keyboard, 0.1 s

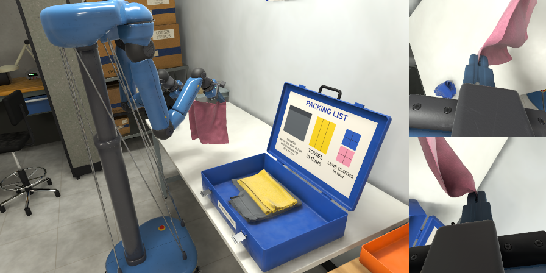R 58 489 1465, 50 74 44, 18 -59 79, 2. L -134 500 1536, 50 75 45, -18 59 -79, 2. Base. Camera 850, -3 43 90, 100 7 0

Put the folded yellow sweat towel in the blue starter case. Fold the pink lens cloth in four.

R> x1
